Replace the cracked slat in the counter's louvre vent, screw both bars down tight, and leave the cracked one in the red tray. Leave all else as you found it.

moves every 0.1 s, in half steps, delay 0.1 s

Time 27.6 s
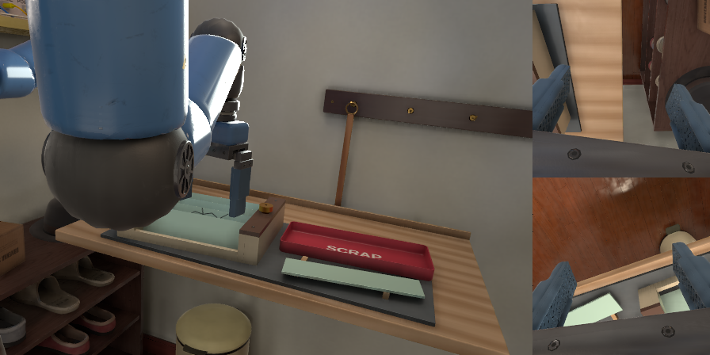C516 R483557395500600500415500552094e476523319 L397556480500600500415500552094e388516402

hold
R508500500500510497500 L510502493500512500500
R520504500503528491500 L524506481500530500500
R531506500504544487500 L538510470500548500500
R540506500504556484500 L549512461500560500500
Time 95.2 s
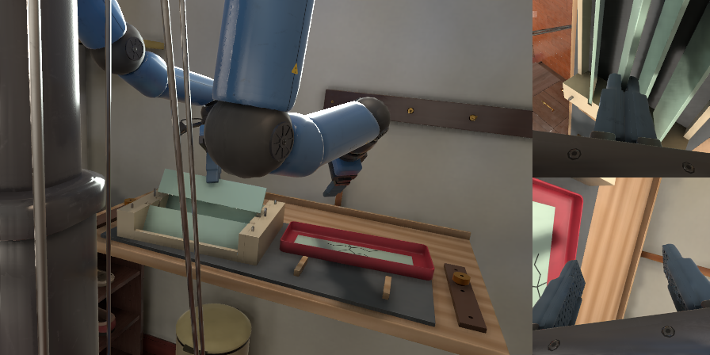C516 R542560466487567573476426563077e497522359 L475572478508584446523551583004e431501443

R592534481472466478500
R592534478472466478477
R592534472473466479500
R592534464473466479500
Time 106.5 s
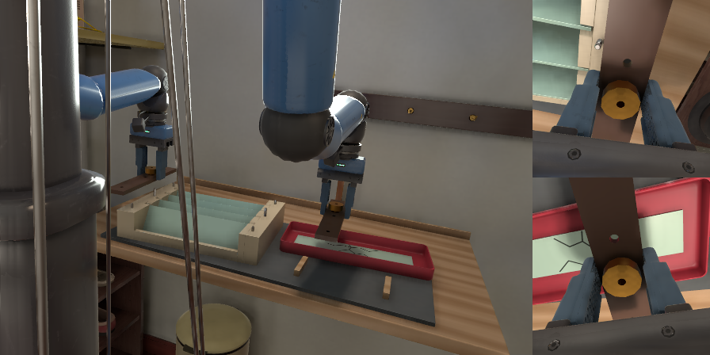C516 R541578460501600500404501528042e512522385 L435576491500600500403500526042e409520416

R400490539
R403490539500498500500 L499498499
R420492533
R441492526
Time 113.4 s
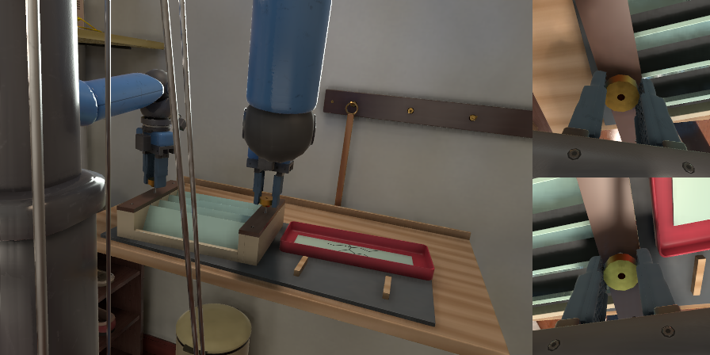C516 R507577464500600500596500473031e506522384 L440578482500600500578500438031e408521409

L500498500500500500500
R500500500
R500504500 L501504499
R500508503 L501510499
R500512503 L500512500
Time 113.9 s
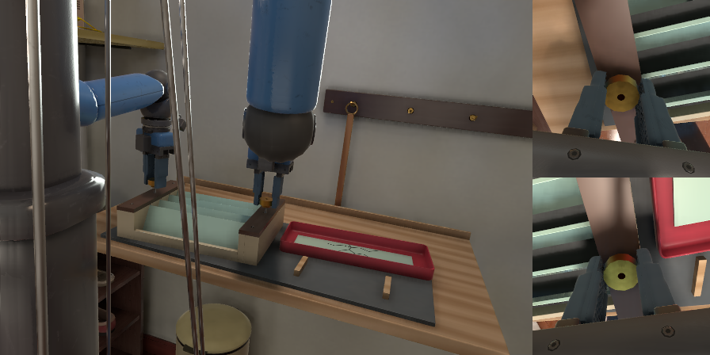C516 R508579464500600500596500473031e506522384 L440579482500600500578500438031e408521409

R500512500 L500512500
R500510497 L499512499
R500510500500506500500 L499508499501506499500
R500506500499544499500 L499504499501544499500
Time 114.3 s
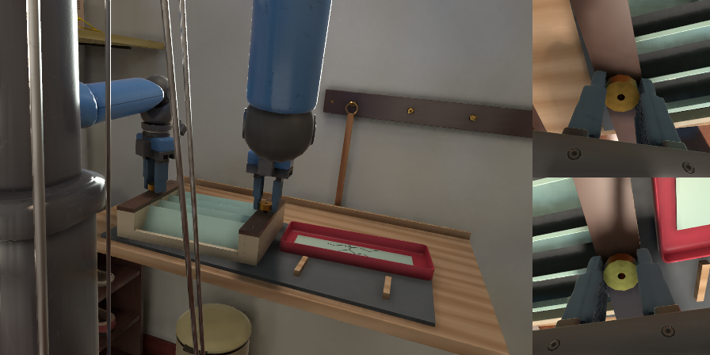C516 R508581464500600500596500471031e507522384 L440581482500600500577500436031e408521409

R500502497500586500500 L499502499500586500500
R500502497500606500500 L499502499500606500500
R499502499499608499500 L499502499500608500500
R499502499500608500500 L499502499501608501500
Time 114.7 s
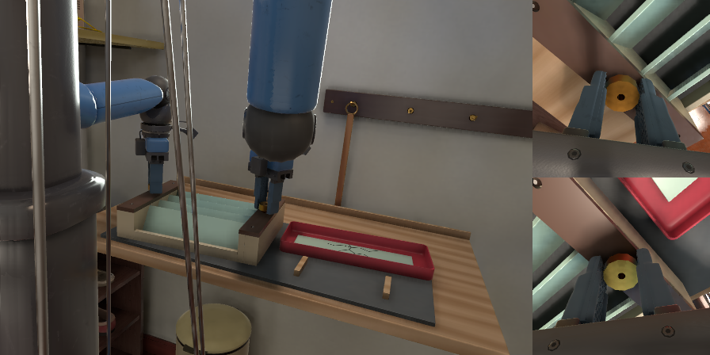C516 R508581464500600500553500415031e507522384 L440581482500600500516500401031e408521409

R499502499500610500500 L499502499500610500500
R497502500500610500500 L500502500500608500500
R497502500500610500500 L500502500500608500500
R499502501500608500500 L500502500500608500500
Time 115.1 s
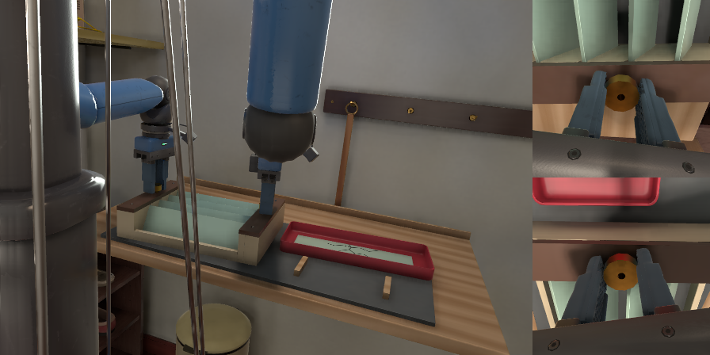C516 R508581464500600500483500401031e507522384 L440581482500600500446500416031e408521409

R499502501500608500500 L500502500500608500500
R499502501500610500500 L500502500500610500500
R497502503500610500500 L500502500500610500500
R499502504500608500500 L500502500500608500500
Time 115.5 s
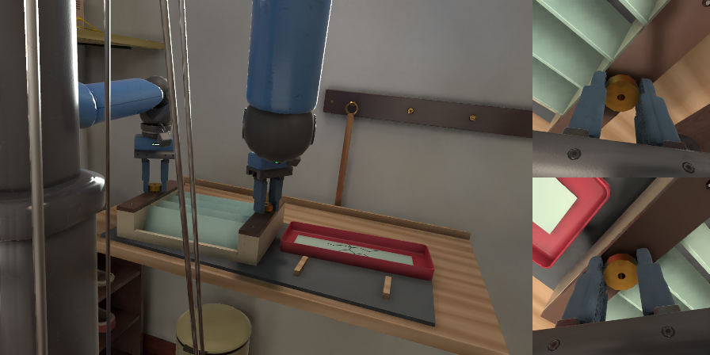C516 R508581463500600500411500454031e506522384 L440581482500600500400500493031e408521409

R499502504500608500500 L500502500500608500500
R499502504500610500500 L500502500500608500500
R500502503500610500500 L500502500500608500500
R501502504500608500500 L500502500500608500500
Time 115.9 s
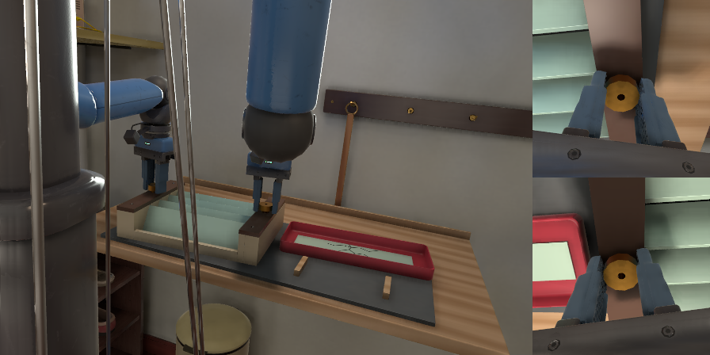C516 R507581463500600500403500524031e506522384 L440581482500600500420500560031e408521409

R501502504500608500500 L500502500500608500500
R501502504500610500500 L500502500500608500500
R503502503500610500500 L500502500500608500500
R503502503500610500500 L500502500500608500500
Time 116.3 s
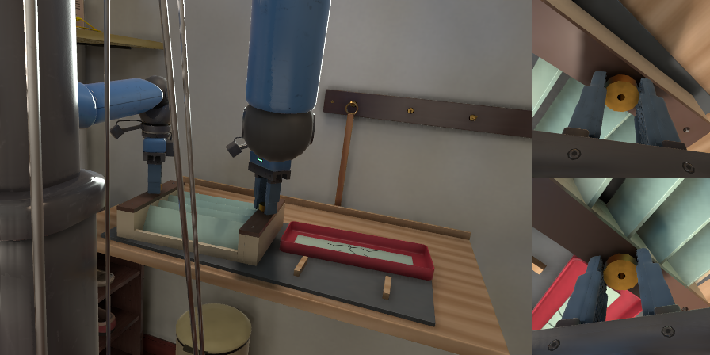C516 R507581464500600500461500592031e506522384 L440581482500600500500500600031e408521409

R503502503500610500500 L501502499500608500500
R503502503500610500500 L501502499500608500500
R504502501500610500500 L501502499500608500500
R503502500500610500500 L501502499500608500500
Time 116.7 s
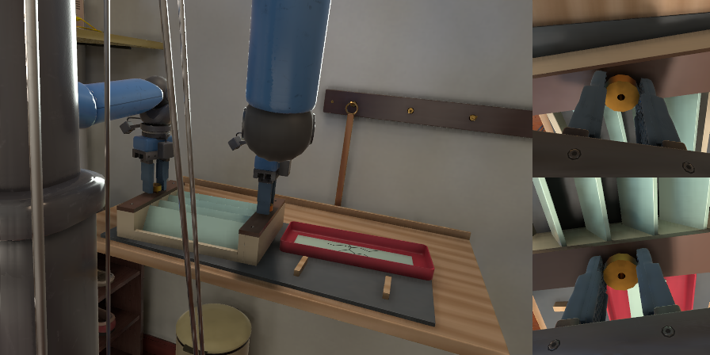C516 R507581464500600500541500591031e506522384 L440581482500600500573500569031e408521409

R503502500500610500500 L501502499500610500500
R503502500500608500500 L501502499500610500500
R503502500500602500500 L500502497500600500500
R501502499500564500500 L500502497500562500500
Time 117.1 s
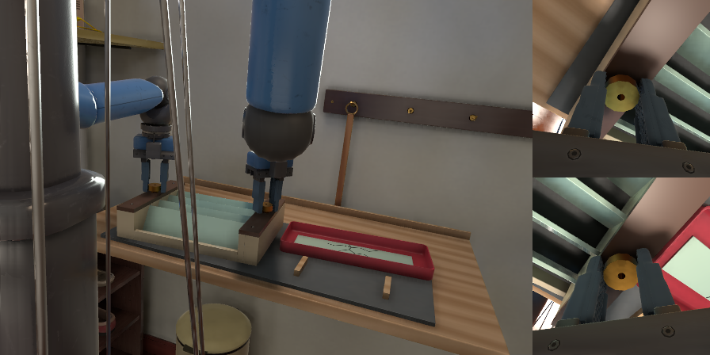C516 R507581464500600500590500543031e506522384 L440581482500600500600500504031e408521409

L500502497500522500500
R501502499500504500500
hold
R501502499500500500510 L500502497500500500510
R501502499500500500507 L500502497500500500508
hold
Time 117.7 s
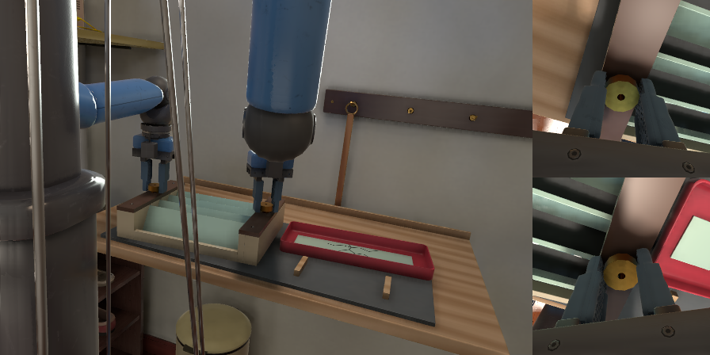C516 R507581464500600500597500525031e507522384 L440581482500600500599500485031e408521409

hold
R501502499
hold
R500500500500492500500 L501500501500492500500
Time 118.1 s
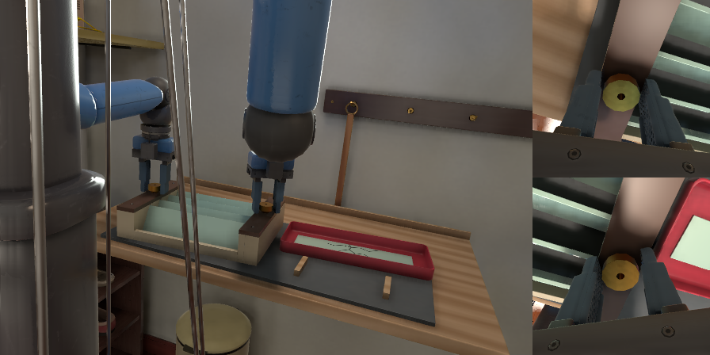C516 R508582464500600500597500525038e507522384 L440582482500600500599500485039e408521408

R500500500500454500500 L500500503500454500500
R500498500500414500500 L499498501500412500500
R500498500500396500500 L500498500500394500500
R500498500500392500500 L501500499500392500500
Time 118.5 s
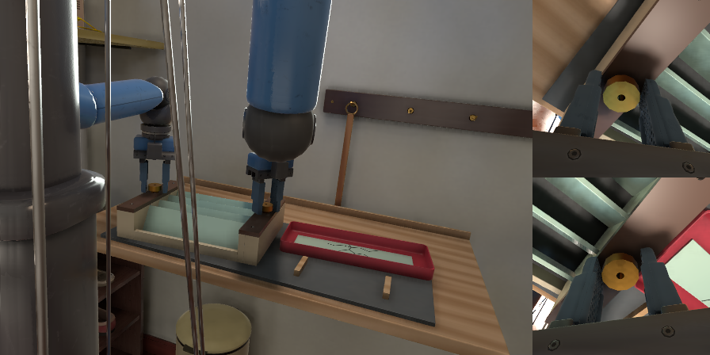C516 R508582464500600500570500571038e507522384 L440582482500600500592500539039e408521409

R499500499500392500500 L500500500500392500500
R499500499500392500500 L500500500500392500500
R500500500500392500500 L500500500500392500500
R500498500500392500500 L500498500500392500500
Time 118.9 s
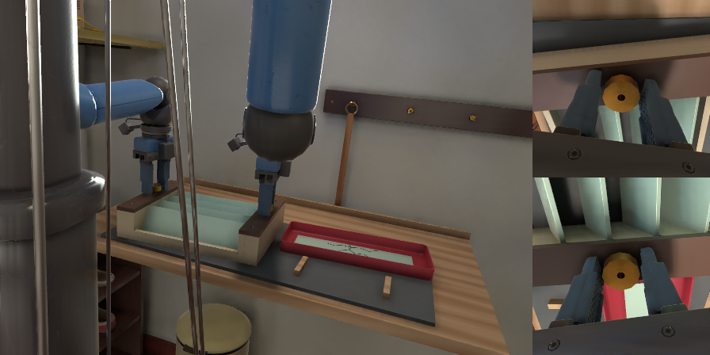C516 R507582464500600500506500600038e506522384 L440582482500600500544500590039e408521409

R500498500500392500500 L499498499500392500500
R500500500500392500500 L499500499500392500500
R500500500500392500500 L500500500500392500500
R500500500500392500500 L500500500500392500500
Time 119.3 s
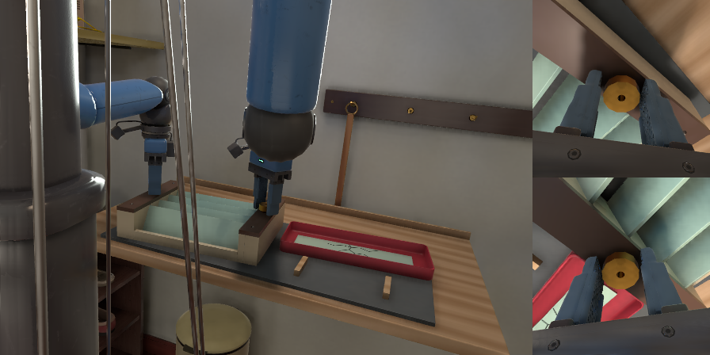C516 R507582464500600500424500565038e506522384 L440582482500600500455500589039e408521409

R500500500500392500500 L500500500500392500500
R500500500500392500500 L500500500500392500500
R500498500500392500500 L500498500500392500500
R499498499500392500500 L500498500500392500500
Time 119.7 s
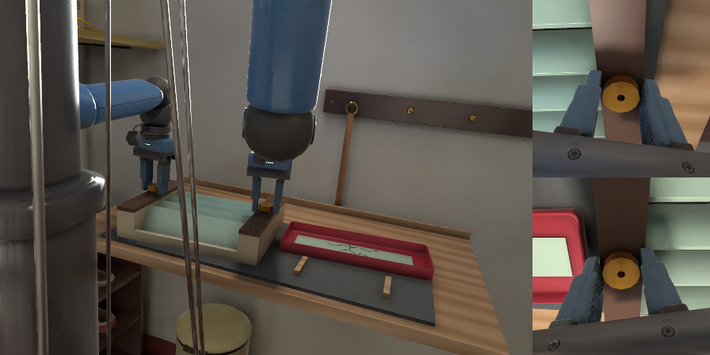C516 R507581464500600500401500488038e506522384 L440581482500600500404500527039e408521409

R499500499500392500500 L500500500500392500500
R500500500500392500500 L500500500500392500500
R500500500500392500500 L500498500500392500500
R500498500500392500500 L500498500500392500500
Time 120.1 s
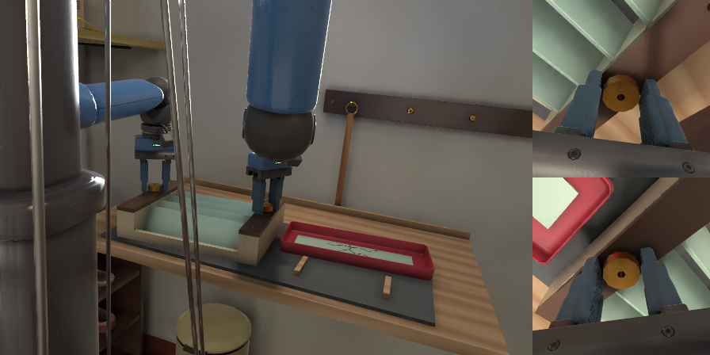C516 R507581464500600500433500426038e506522384 L440581482500600500410500457039e408521409

R500498500500392500500 L500500500501392499500
R500500500500392500500 L500500500501392499500
R500500500500392500500 L499500499500392500500
R500498500500392500500 L500500500500392500500
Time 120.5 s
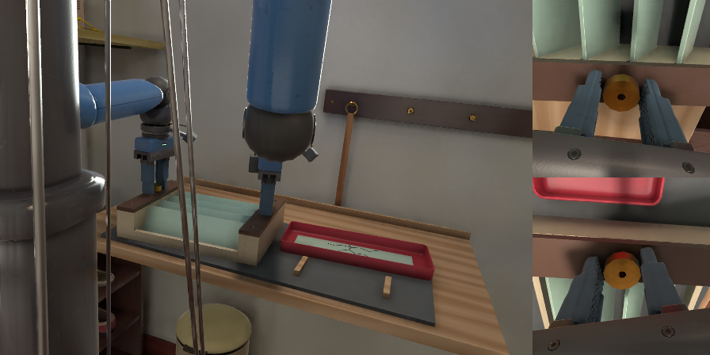C516 R507581464500600500519500402038e506522384 L440581482500600500480500402039e408521409

R500498500500392500500 L501500499500392500500
R500500500500392500500 L501498499500392500500
R500500500500392500500 L500498500500392500500
R500498500500400500500 L500500500500400500500
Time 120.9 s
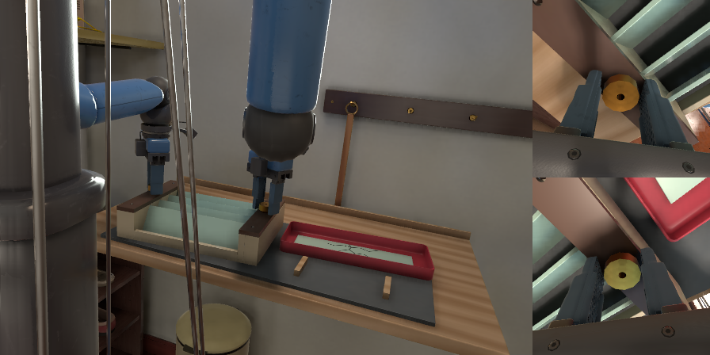C516 R507581464500600500579500439038e506522384 L440581482500600500550500413039e408521409

R499498499500438500500 L500500500500438500500
R499500499500478500500 L500500500500478500500
hold
R500500500501500501462 L500498500500500500461
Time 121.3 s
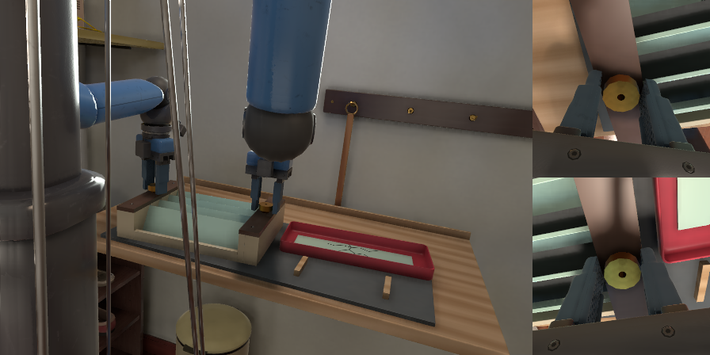C516 R507581464500600500596500473038e506522384 L440581482500600500579500438039e408521409

hold
hold
hold
hold
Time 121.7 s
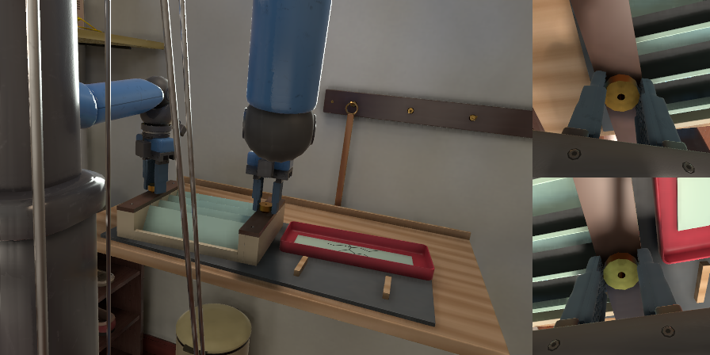C516 R507581464500600500596500473031e506522384 L440581482500600500579500438031e408521409

hold
R500500500500508500500 L499500499500508500500
R500500500500546500500 L499500499500546500500
R500500500500588500500 L499500499500588500500
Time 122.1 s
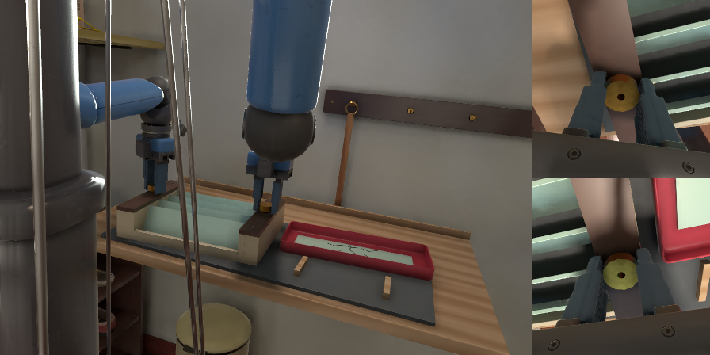C516 R507581464500600500594500467031e507522384 L440581482500600500574500433031e408521409

R500500500500604500500 L499500499500606500500
R500500500500606500500 L499500499500608500500
R500500500500608500500 L499500499500608500500
R499500501500610500500 L500500500500608500500
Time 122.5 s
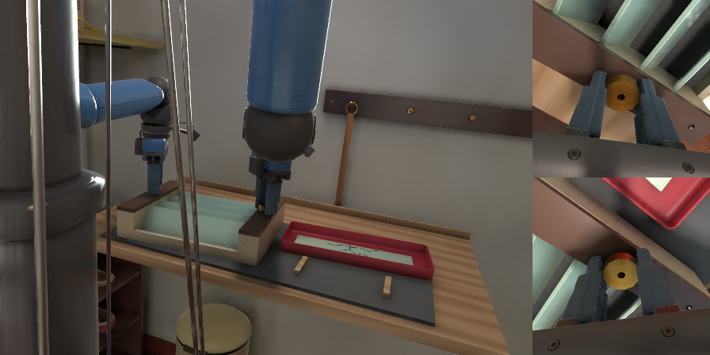C516 R508581464500600500543500410031e506522384 L440581482500600500504500400031e408521409

R499500501500608500500 L500500500500608500500
R499500501500608500500 L500500500500608500500
R499500501500608500500 L500500500500608500500
R499500501500608500500 L500500500500608500500
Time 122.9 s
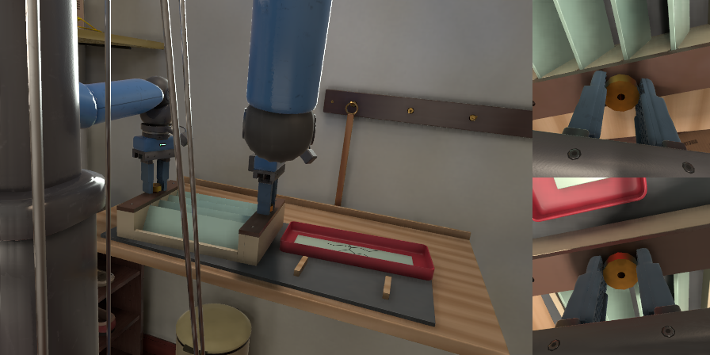C516 R508581464500600500454500411031e506522384 L440581482500600500423500436031e408521409

R499500501500608500500 L500500500500608500500
R499500501500608500500 L500500500500608500500
R499500501500608500500 L500500500500608500500
R499500501500608500500 L500500500500608500500
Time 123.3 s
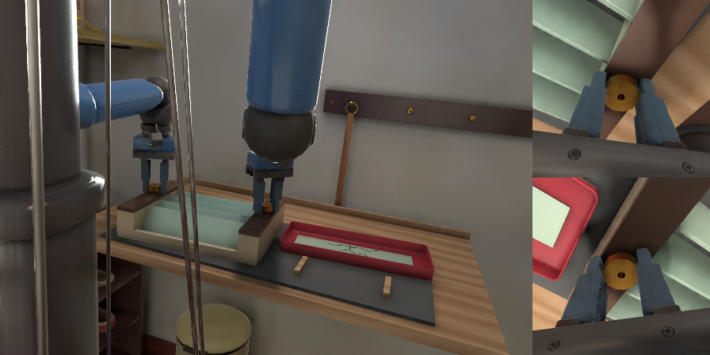C516 R507581464500600500404500473031e506522384 L440581482500600500401500513031e408521409

R499500501500608500500 L500500500500608500500
R499500501500608500500 L500500500500608500500
R500500503500608500500 L500500500500610500500
R500500503500608500500 L500500500500608500500
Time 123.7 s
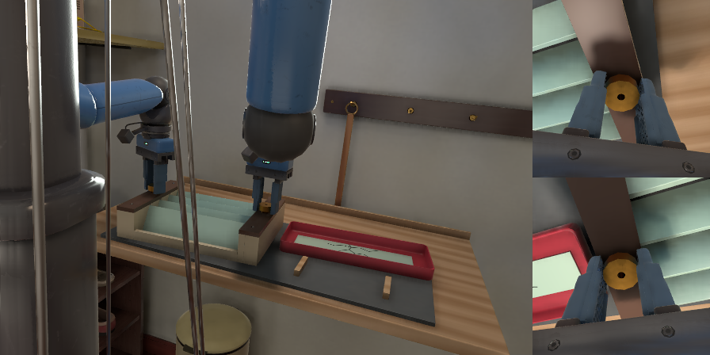C516 R507581464500600500415500552031e506522384 L440581482500600500442500581031e408521409

R500500503500608500500 L500500500500608500500
R500500503500608500500 L500500500500608500500
R501500501500608500500 L500500500500608500500
R501500501500608500500 L500500500501608501500
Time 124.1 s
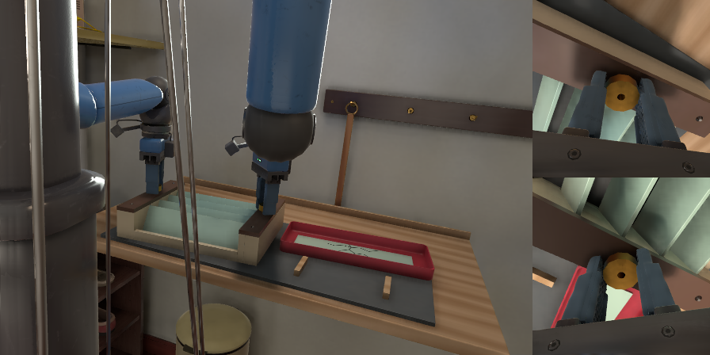C516 R507581464500600500481500598031e506522384 L440581482500600500520500598031e408521409

R501500501500608500500 L500500500501608501500
R501500501500608500500 L500500500500608500500
R500500500500610500500 L500500500500608500500
R500500500500608500500 L500500500500608500500
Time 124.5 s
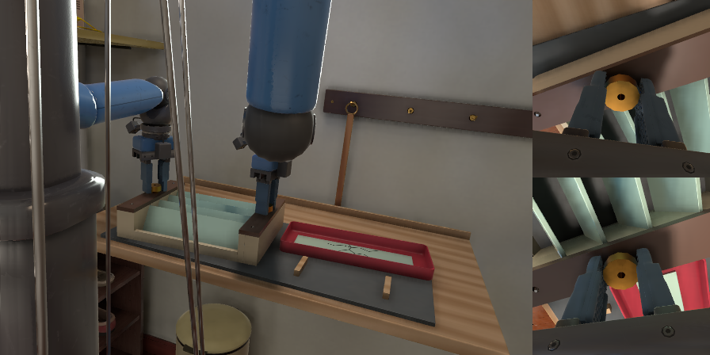C516 R507582464500600500559500581031e506522384 L440581482500600500585500552031e408521409

R500500500500608500500 L500500500500608500500
R500500500500600500500 L499500499500600500500
R500500500500562500500 L499500499500564500500
R500500500500522500500
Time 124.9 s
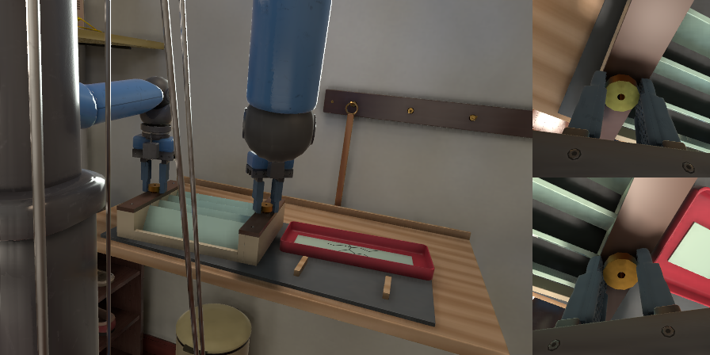C516 R507582464500600500596500526031e506522384 L440581482500600500599500487031e408521409

hold
hold
R500500500500500500510 L500500500500500500510
R500500500500500500507 L500500500500500500508
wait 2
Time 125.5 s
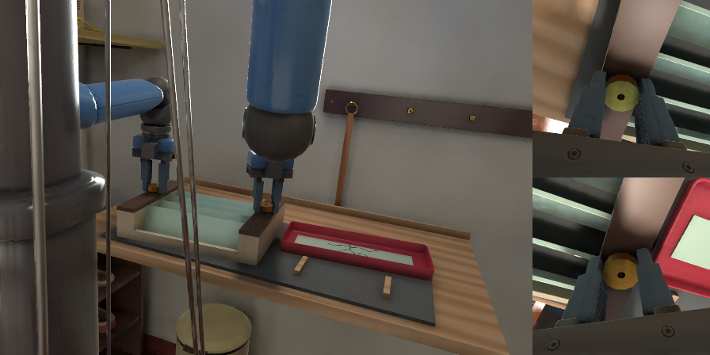C516 R507582464500600500597500525037e506522384 L440581482500600500599500485031e408521409

hold
hold
hold
hold
hold
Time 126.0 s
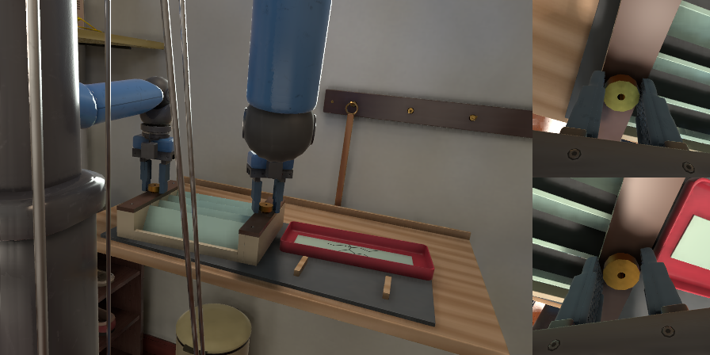C516 R507582464500600500597500525038e506522384 L440582482500600500599500485039e408521409

hold
R500498500500492500500 L500500500500492500500
R500498500500454500500 L500500500500454500500
R500500500500414500500 L500498500500414500500
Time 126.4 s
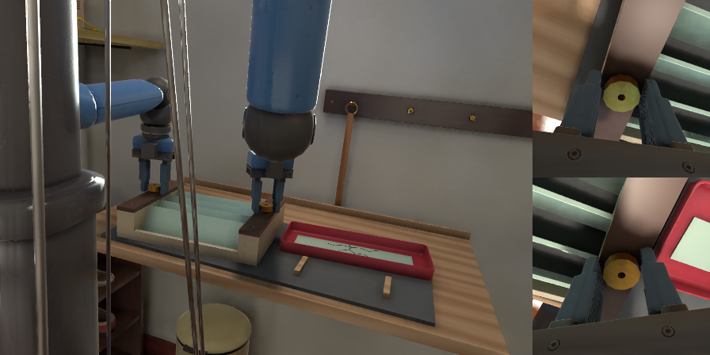C516 R507581464500600500595500531038e506522384 L440582482500600500600500492039e408521409

R500500500500396500500 L500498500500396500500
R500500500500392500500 L500500500500392500500
R500498500500392500500 L501500499500392500500
R500500500500392500500 L500500497500392500500
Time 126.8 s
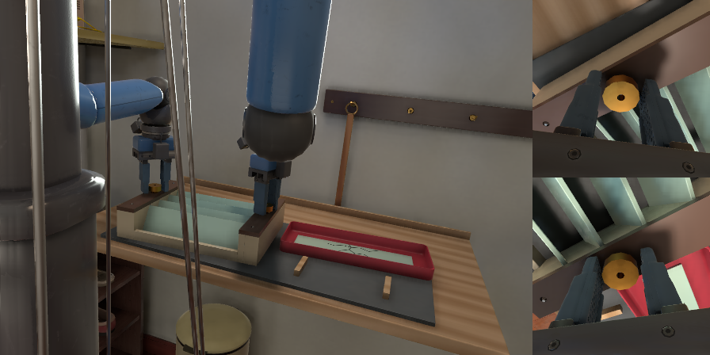C516 R507582464500600500545500589038e506522384 L440582482500600500576500565039e408521409

R500500500500392500500 L499500499500392500500
R499500499500392500500 L500500500500392500500
R499498499500392500500 L500498500500392500500
R501500499500392500500 L500498500500392500500
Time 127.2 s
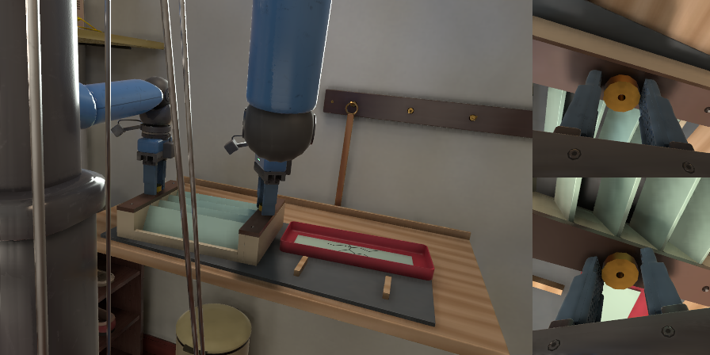C516 R507581464500600500456500590038e506522384 L440581482500600500494500600039e408521409

R501500499500392500500 L500500500500392500500
R500500500500392500500 L500500500500392500500
R500498500500392500500 L500500500500392500500
R500498500500392500500 L500500500500392500500
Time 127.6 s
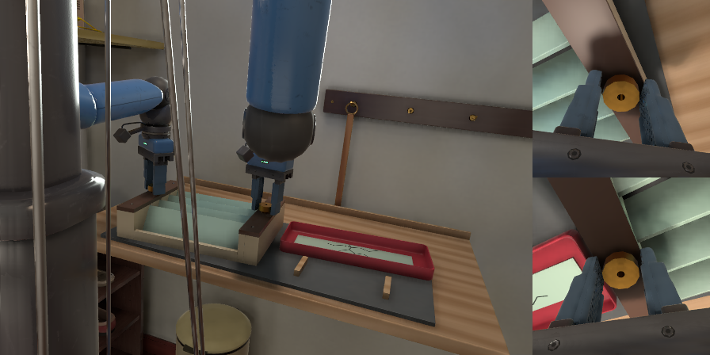C516 R507581464500600500404500529038e506522384 L440582482500600500423500564039e408521409

R500500500500392500500 L500500500500392500500
R500500500500392500500 L500498500500392500500
R500500500500392500500 L500498500500392500500
R500500500500392500500 L500500500500392500500
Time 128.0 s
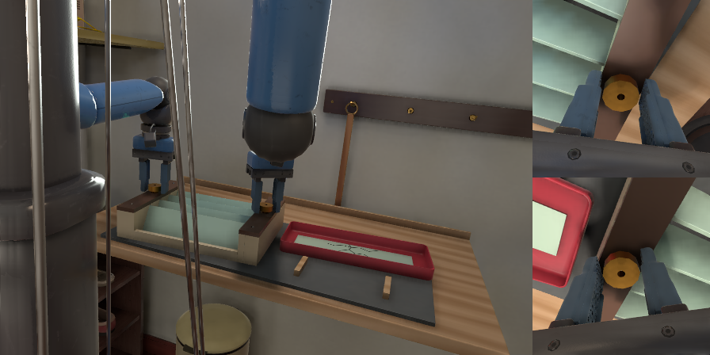C516 R507582464500600500414500449038e506522384 L440581482500600500401500486039e408521409

R500500500500392500500 L500500500500392500500
R500498500500392500500 L500500500501392499500
R500498500500392500500 L500500500501392499500
R499500499500392500500 L499500499500392500500
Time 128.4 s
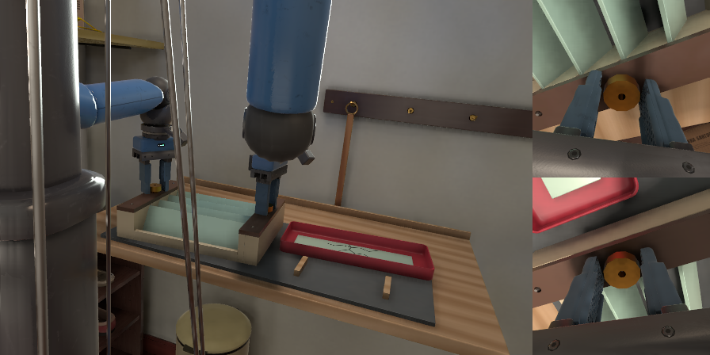C516 R507581464500600500479500402038e506522384 L440582482500600500443500418039e408521409

R499500499500392500500 L499498499500392500500
R500500500500392500500 L500498500500392500500
R500500500501392499500 L501500499500392500500
R500500500501392499500 L501500499500392500500
